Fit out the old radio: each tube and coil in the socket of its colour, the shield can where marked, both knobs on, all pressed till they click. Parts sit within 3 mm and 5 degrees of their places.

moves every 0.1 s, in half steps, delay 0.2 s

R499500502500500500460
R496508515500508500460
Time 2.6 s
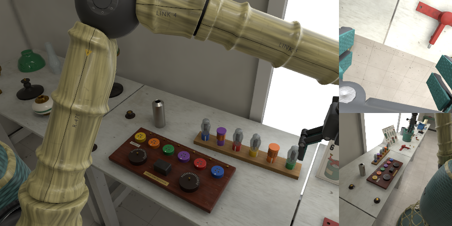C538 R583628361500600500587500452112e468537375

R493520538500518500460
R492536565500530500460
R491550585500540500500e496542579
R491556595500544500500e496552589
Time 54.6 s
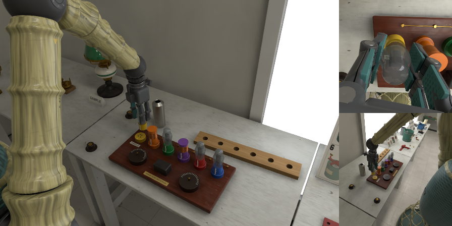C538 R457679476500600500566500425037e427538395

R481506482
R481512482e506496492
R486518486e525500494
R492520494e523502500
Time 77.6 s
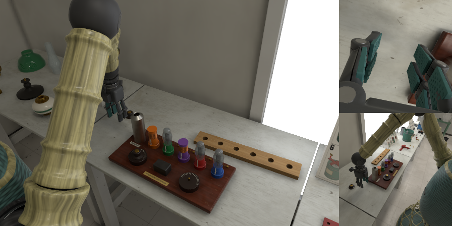C538 R427691501500600499583500445052e451558414

R521518570
R515518545
R510510523
hold
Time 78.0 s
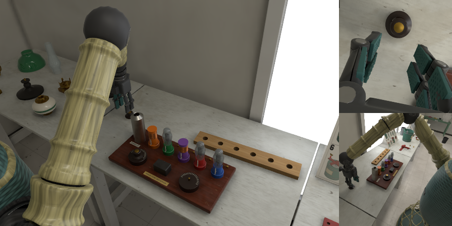C538 R432695518500600499583500445052e453569423

hold
hold
R508514509
R515530517
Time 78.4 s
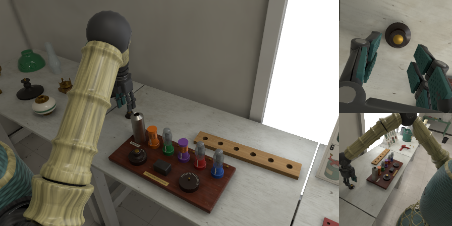C538 R433696519500600500583500445052e452569423

R512544514
R505546507
R502536501
R500526500
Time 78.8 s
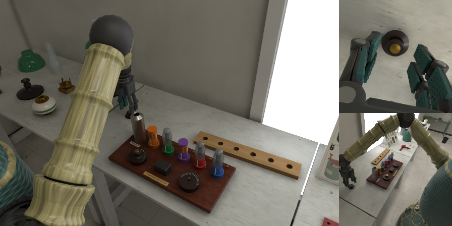C538 R435703522500600500584500445052e453575427

R500518500
R498510499500500500465
R498506499
hold
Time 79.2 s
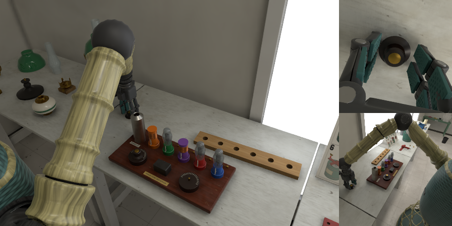C538 R435709522500600500583500445052e453577429

hold
hold
hold
hold
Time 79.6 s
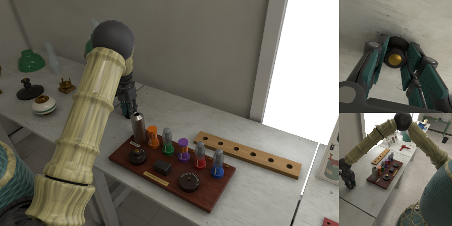C538 R435709522500600500583500445030e453578429

R500476500e508488491
R503450497e509474479
R516436490e512462469
R532438477e521458461
R553442463e537454450
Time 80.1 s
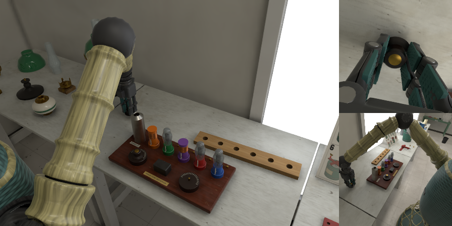C538 R436701521500600500584500445030e454573425

R570448448e548454444
R580456441e553458437
R582464440e553462437
R583468438e553466437
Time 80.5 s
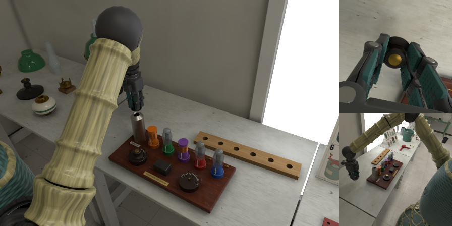C538 R450689511500600500583500445030e464563413

R583468438e551468436
R581472434e550472435
R579474430e548472431
R577472426e543472427
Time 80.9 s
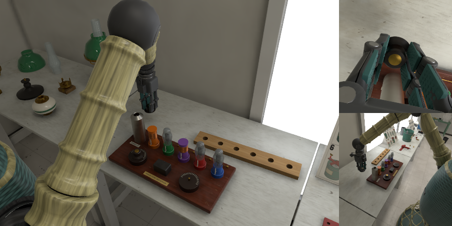C538 R468683497500600500583500445030e475556399

R570472423e540472424
R565472419e537472419
R560470415e533472417
R556470411e530472411
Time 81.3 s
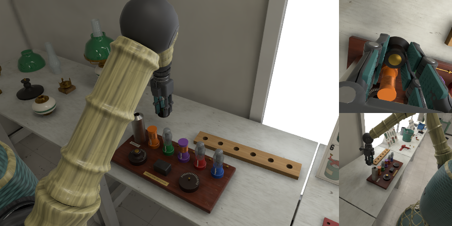C538 R483677480500600500583501445030e485550382

R548470408e524472409
R542472406e519474405
R538472402e516476403
R534472399e513478400
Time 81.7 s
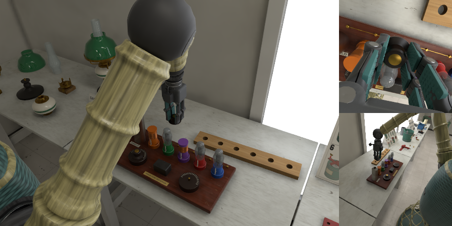C538 R494671460499600501583501445030e491544362

R530474399e509480399
R527482399498500499500e506484400
R524490399e505490404
R524504406e505496417
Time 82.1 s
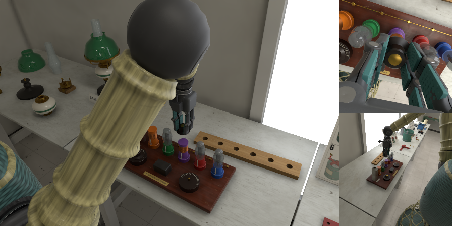C538 R501666439500600501584501445030e493540340

R522520415e506500435
R518538433e508504461
R513552452e513506487
R509568469e516510518
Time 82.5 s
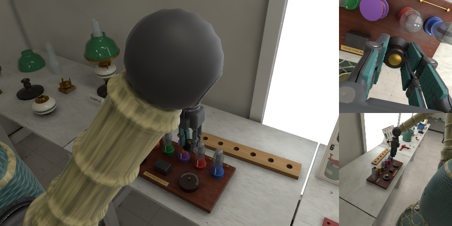C538 R505670420500600501584501445030e495541325

R505578484e517514539
R499570494e516514544
R498554499e511512537
R498528499e505506522
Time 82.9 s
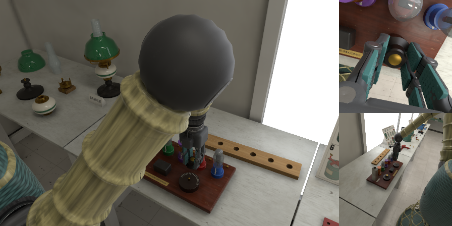C538 R507686416500600500584500445030e499544331

R500508500
hold
hold
hold
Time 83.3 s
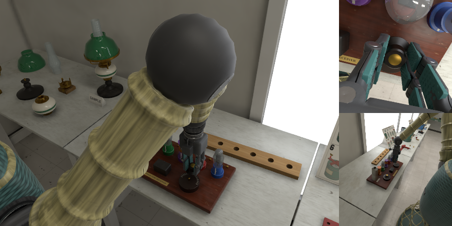C538 R507690416500600500583500445030e500544334

hold
R490502487
R482504475
R480508471
R484512475
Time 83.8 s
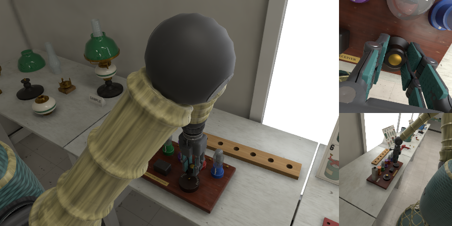C538 R505690413500600500584500445030e499543333

R491516485
R497514495
R498512499
R499512502e507504508
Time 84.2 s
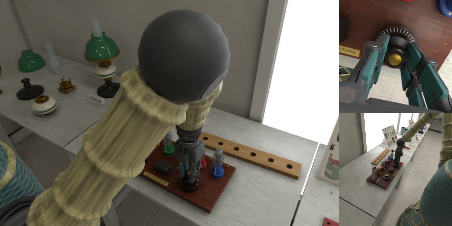C538 R503693410500600500583500445030e498543334

Re506504505
hold
hold
hold
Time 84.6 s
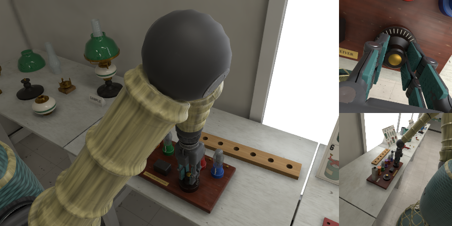C538 R503695410500600500584500445030e499543335

R498512499
R498524499
R498526499
R498524499
R498528499
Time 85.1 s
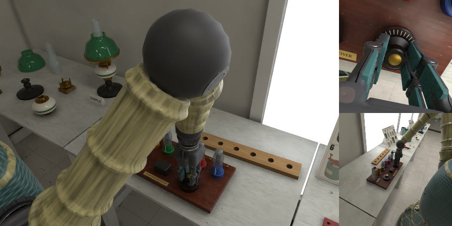C538 R503697410500600500584500445030e499544338

R498532499
hold
hold
R498520499
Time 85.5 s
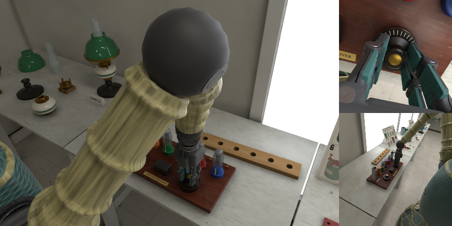C538 R503697410500600500584500445030e499544339

R498510499
R498502499e502502494
R498494499e503500490
Re502498491
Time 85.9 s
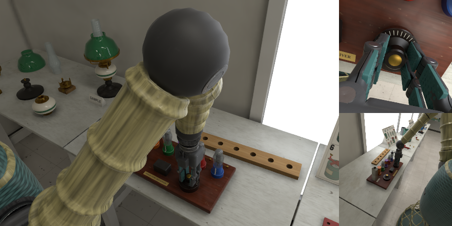C538 R503698410500600500584500445030e499544338

hold
hold
R497494500500502500512
hold
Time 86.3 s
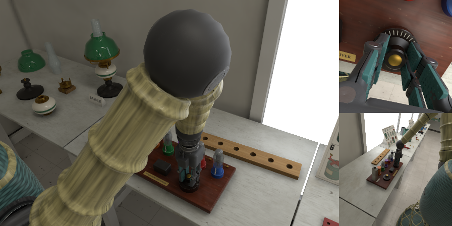C538 R503698410500600500584500445030e499544338

R500494500
R500492500500500500540
R500474500500500500540
R498452499500500500540
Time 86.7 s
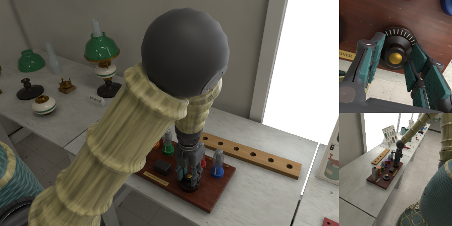C538 R503696410500600500583500444054e498543337

R498434499500500500534e490488438
R500428500
R499446502
R499468502
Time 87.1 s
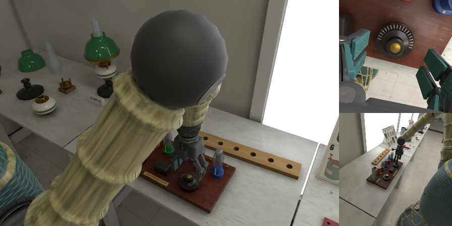C538 R503684410500600500583500445083e495541325

R500480503
R502480501
R498480499e503502480
R497480500e525518466
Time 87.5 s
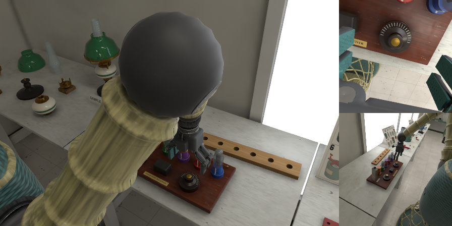C538 R503678410500600500583500445112e494539321

R500480500e545536454
R500482500e566556443
R497482500499498502500e590582436
R500478500e597600434
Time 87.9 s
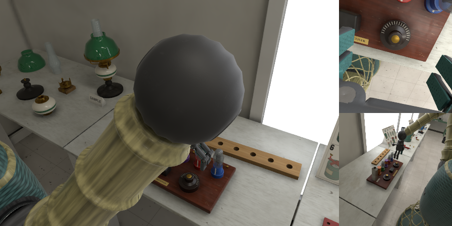C538 R503673410500600500583500445112e502547312

R503456500500500500500e578594434
R501426498e563588438
R497420500e545568454
R499440502e528544474
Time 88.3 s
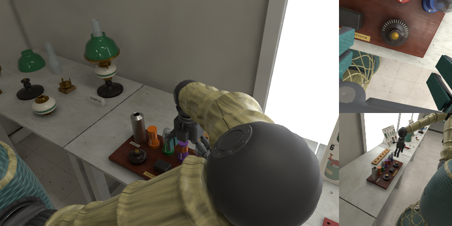C538 R503663410500600500584500445112e519566297

R499466502e515522491
Re505506497
R497498500500500500500
hold
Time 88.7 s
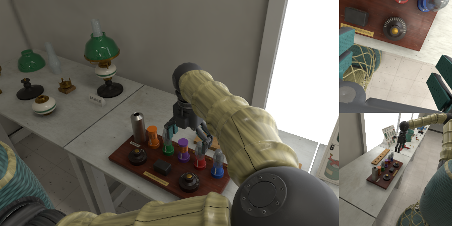C538 R503655410500600500583500445112e523573294

hold
hold
hold
R499500502
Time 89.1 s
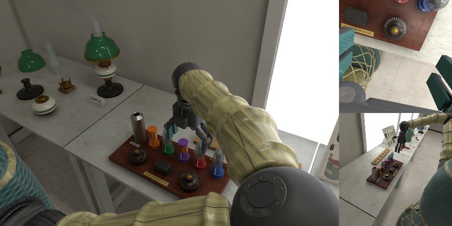C538 R503655410500600500583500445112e523573294

hold
R499500502
hold
hold
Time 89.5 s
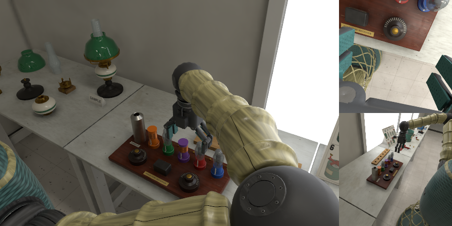C538 R503655410500600500583500445112e523572294

done
